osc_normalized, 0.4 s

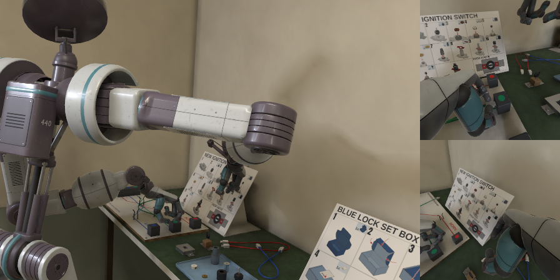R 489 -394 1003, -4 32 -95, 99 -13 -9, 16, tips 24 33 134, 26 84 135, 9 55 92. L 501 -164 831, -23 -38 -90, -85 53 -1, 1, tips 23 -43 133, 27 -72 136, 9 -56 78. Base. Camera -975 -980 1481, 90 41 -17, 42 -91 6

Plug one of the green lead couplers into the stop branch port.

[0.000, 0.000, 0.000, 0.000, 0.000, 0.000, 0.74, 0.000, 0.000, 0.000, 0.000, 0.000, 0.000, 0.000, 0.000, 0.000, -0.003, -0.006, 0.005, -0.001, 0.000, 0.010, 1.00, 0.000, 0.000, 0.000, 0.000, 0.000, 0.000, 0.000, 0.000, 0.000, 0.000, 0.000, 0.000]
